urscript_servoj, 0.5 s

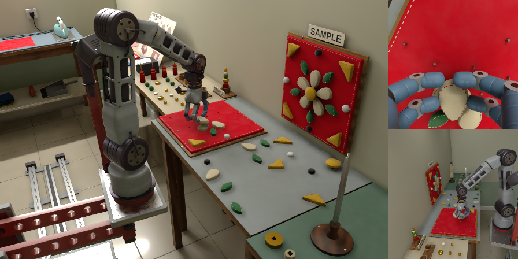R joints -25 0 128 -1 52 -17, 647 148 52, 0 -2 -100, 73 68 -1, 9, tips 18 -17 127, 18 8 126, -18 25 131, -18 -26 131. Torso joints 199. Base. Camera 206 -1093 756, 28 82 -50, 93 -35 -5
servoj([-0.4335, 0.0002, 2.2351, -0.0174, 0.9146, -0.3036])
rq_move(236)
set_thumb([0.018, -0.017, 0.127])
set_index([0.018, 0.008, 0.126])
set_middle([-0.018, 0.025, 0.131])
set_ring([-0.018, -0.026, 0.131])
set_torso([0.199])
set_base([0.000, 0.000, 0.0000])

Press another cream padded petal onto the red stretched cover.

servoj([-0.5448, 0.0454, 2.2113, -0.0004, 0.8885, -0.5076])
set_middle([-0.018, 0.011, 0.125])
set_ring([-0.018, -0.012, 0.125])
